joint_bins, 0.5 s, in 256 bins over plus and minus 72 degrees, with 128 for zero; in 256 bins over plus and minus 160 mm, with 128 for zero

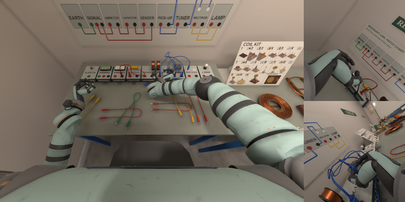R joints 75 12 -105 59 49 -121 -104, 629 -107 98, 100 1 -10, 1 -100 1, 0, tips 14 30 90, 16 46 90, 6 38 52. L joints -15 24 4 131 15 -23 112, 434 292 199, 76 -65 0, -65 -76 0, 11, tips 15 -23 90, 14 -57 91, 5 -37 62. Torso joints 285. Base. Head 0 55. Camera 106 1 577, 50 0 -87, 0 -100 0

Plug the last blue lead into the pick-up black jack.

127 124 126 120 126 135 125 0 128 128 128 128 128 128 128 128 128 128 128 128 128 128 128 128 36 128 128 128 128 128 128 128 128 128 128 128 128 128 128 128
